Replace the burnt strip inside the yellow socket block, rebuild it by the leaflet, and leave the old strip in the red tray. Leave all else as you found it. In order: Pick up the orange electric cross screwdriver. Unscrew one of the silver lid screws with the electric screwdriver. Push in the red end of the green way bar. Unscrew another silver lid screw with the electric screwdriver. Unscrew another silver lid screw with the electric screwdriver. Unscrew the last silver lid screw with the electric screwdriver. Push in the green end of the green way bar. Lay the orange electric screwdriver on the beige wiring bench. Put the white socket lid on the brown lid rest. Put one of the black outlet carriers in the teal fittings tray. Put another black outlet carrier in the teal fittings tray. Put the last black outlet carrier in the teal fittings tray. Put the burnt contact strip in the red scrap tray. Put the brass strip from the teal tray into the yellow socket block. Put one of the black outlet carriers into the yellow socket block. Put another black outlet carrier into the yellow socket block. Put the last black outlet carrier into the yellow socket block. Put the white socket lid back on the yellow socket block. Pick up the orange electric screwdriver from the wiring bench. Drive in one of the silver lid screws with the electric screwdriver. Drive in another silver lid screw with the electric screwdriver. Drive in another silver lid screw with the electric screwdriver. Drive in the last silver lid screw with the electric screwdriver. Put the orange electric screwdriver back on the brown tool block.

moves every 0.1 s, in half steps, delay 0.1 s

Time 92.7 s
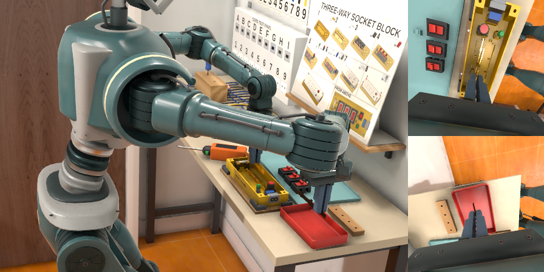C523 R581664541499600500407499462004e556591474 L546664604500600499405500468004e503596666

R508534491 L488526478
R501522499 L495534490
L501534499
L500522500
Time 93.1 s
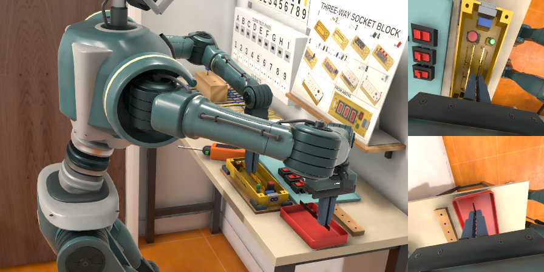C523 R583670539499600500408499462004e555593473 L544670600500600499405500468004e505599663

hold
hold
hold
R499510501 L499504501
R500522503500502500500 L499510501
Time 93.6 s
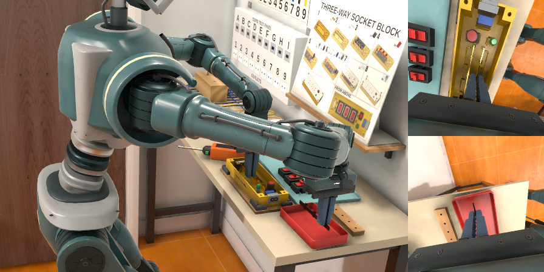C523 R582670539500600500407499462004e555593473 L544672600500600499405500468004e505601662

R500530503 L499514501
R500530500 L500514500
R500526500 L500514500
R500520500 L500516500
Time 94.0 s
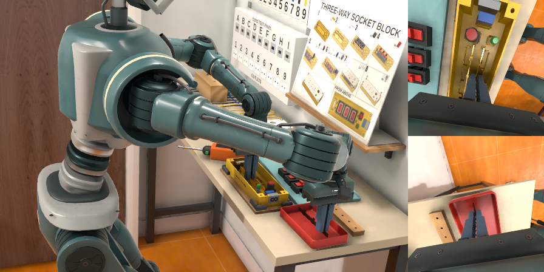C523 R582675539499600500407499463004e555596474 L544674600500600500405500468004e505602662

R500512500
L499510501
hold
hold
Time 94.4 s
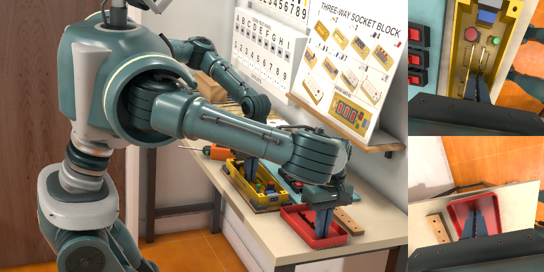C523 R582677539499600500407499463004e555597475 L544675600500600499405500468004e505603662

L500502500
R500504500500500500520 L500500500499502501510
L500500500500502500506
hold
hold
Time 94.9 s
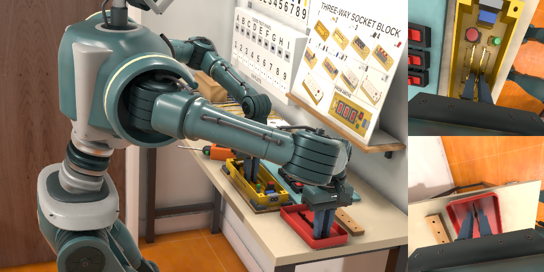C523 R582678539499600500407499463013e555597475 L544675600501600499405500469010e505603662

hold
L496500499500500503500
R500496500 L496498499
R500480500 L496484499
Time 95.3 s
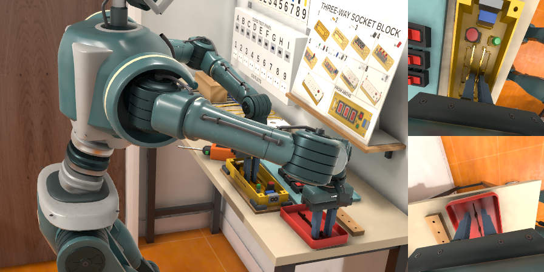C523 R582678539499600500407499463024e555597475 L544675600501600499405500469009e505603662

R500458500 L496464499
R499432501500498500500 L500452500
R500418503500494500540 L504452504500500500540
R500414508500480500540 L519466512500500500540
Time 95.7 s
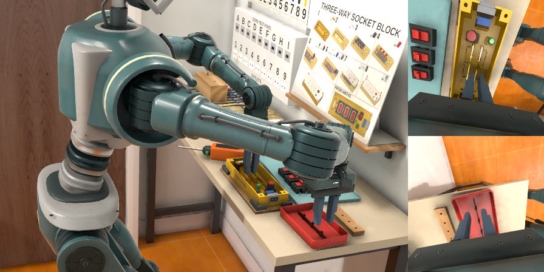C523 R582669539500600500407500462024e555594473 L544669600500600499405500469010e505600663

R499420513500468500539 L535484522500498500540e503484500
R500432517500462500500 L558494535500498500535e506486497
R500444517499460501500e506472514 L573498545
R500448517499462501500e506468517 L582500550
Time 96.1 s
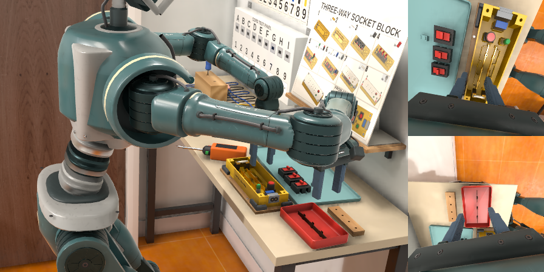C523 R582651542500600500419500441059e555587473 L554664606500600499405500468044e505597663

R500448517500462500500e505472515 L582500550
R498450517500462500500 L569500543500498500500
R500448517500462500500 L553498534
R499450516500462500500 L530510520
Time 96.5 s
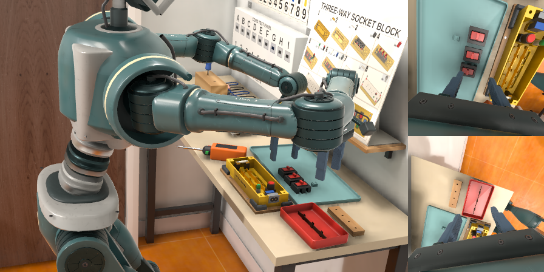C523 R583639546500600500440500420066e556582476 L570664616499600499406499467056e509597659

R499450516500462500500 L516518509
R500460514500470500500 L506514503
R500472511500478500500
R502486504
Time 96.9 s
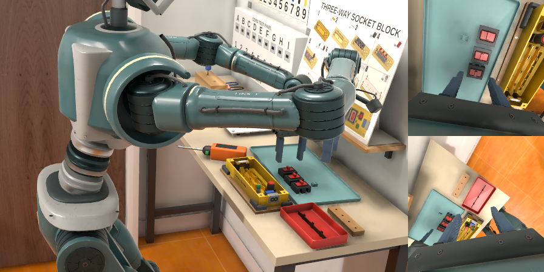C523 R583630549500600500462500408066e557578479 L573667617500600499406499467056e510598657

R500496500
R500500500500500500500
R500500500
L500502500500500500496
L501512501
L501524501
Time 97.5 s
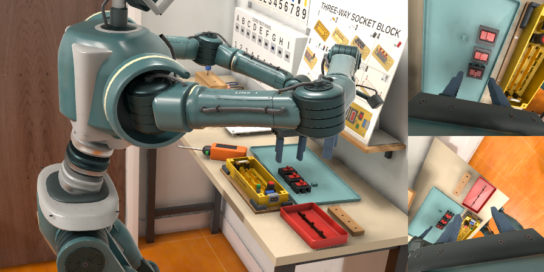C523 R583628550500600500465500406066e557577480 L573667617500600499406500467056e510598657

L500534500
L501538499
L501534499
L501524501
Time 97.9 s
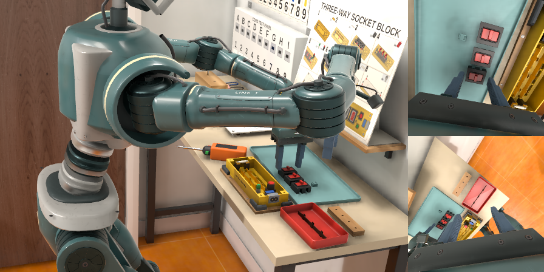C523 R583628550500600500465500406066e557577480 L573674617500600499406499467052e510602655

hold
L500502500
L500500500500502500479
hold
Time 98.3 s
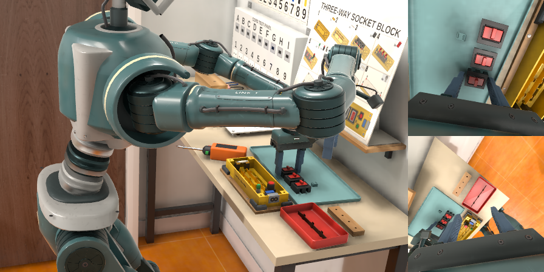C523 R583628550500600500465500406066e557577480 L573677618500600499406499467052e510604655

hold
hold
hold
hold
L500480500
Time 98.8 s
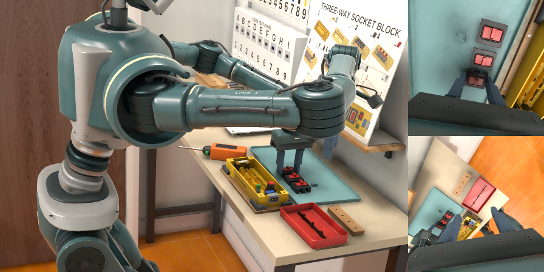C523 R583628549500600500465500406066e557577480 L573677618500600499405499468044e510604655

L500460500
L499446499
L491444497e496466513
L476458494
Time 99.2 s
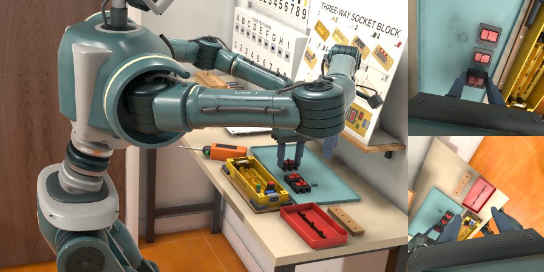C523 R583628550500600500465500406066e557577480 L573671617500600499405500468044e510600656

L456478489500500500500
L433492484
L416498478
L409502477e467494538
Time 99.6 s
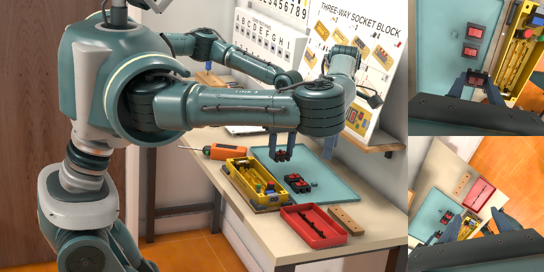C523 R583629550500600500465500406066e557577480 L564663615501600499405500468044e506596662

L414504477
L433508481
L452514487
L476524494
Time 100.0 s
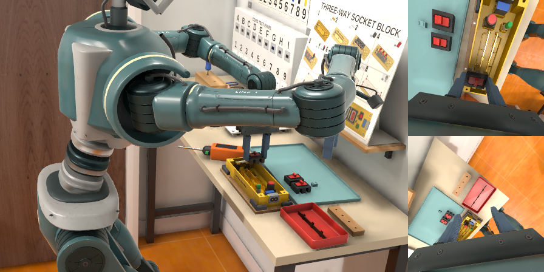C523 R583628549500600500465500406066e557577480 L546664611501600499405500468044e500596669

L491530497
L500520500
hold
hold
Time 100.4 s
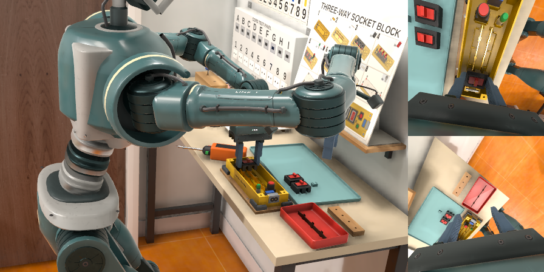C523 R583628550500600500465500406066e557577480 L543669610500600499405500468044e499599669

L500506500
L500512500
L500518500
L500520500
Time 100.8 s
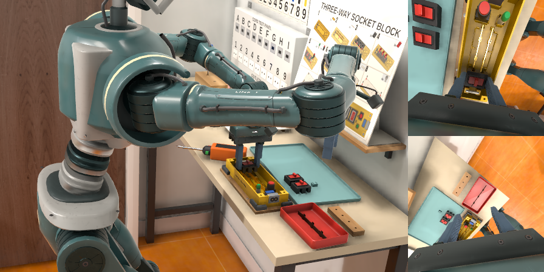C523 R583628550500600500465500406066e557577480 L543670610500600499405500468044e499599669

L500522500
L500524500
L500524500
L499524501
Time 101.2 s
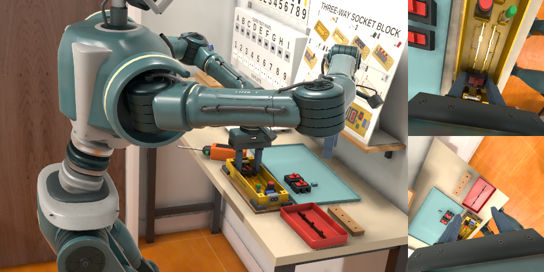C523 R583628549500600500465500406066e557577480 L543675610500600499405499468044e499602669

L499524501
L499522501
L499514501
L499504501
